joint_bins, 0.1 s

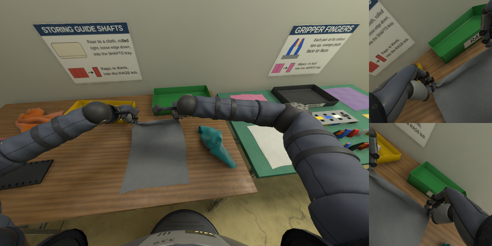R joints 80 19 -88 102 39 -76 79, 560 39 922, 10 9 -99, 98 17 11, 0, tips 18 47 121, 26 56 126, 4 53 124, -13 49 122, -28 52 109. L joints 57 63 -61 122 41 -71 63, 535 247 922, 12 -6 -99, -99 -5 -11, 0, tips 19 -49 120, 24 -57 126, 4 -51 123, -12 -50 122, -28 -52 110. Torso joints 656. Base. Head 0 48. Camera 129 0 1366, 67 0 -74, 0 -100 0

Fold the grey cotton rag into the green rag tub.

131 129 130 133 126 123 130 0 128 128 128 128 128 128 128 128 128 128 128 128 128 128 128 131 129 131 131 130 126 127 0 128 128 128 128 128 128 128 128 128 128 128 128 129 129 128 128 128 128 128 128 128
